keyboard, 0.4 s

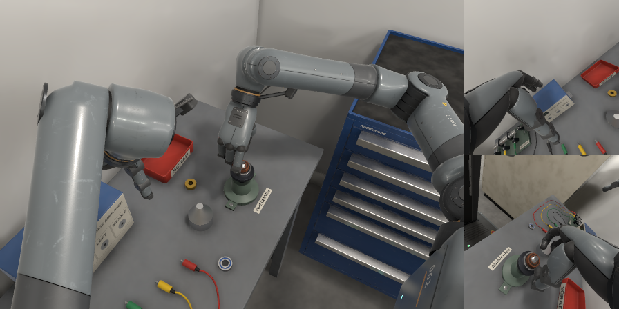R 27 660 535, -1 100 -1, -39 -1 -92, 24, tips 18 18 109, 26 73 108, 6 44 75, -13 41 66. L -178 484 356, 0 100 0, 85 0 -53, 96, tips 17 13 122, 29 -106 123, 6 -107 125, -18 -107 121. Base. Camera 1633, 1 77 64, 100 -1 0

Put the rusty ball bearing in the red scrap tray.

R> d2 s1 x4 thumb 0 -1 -2 index 1 6 2 middle 0 0 2 ring 0 0 2
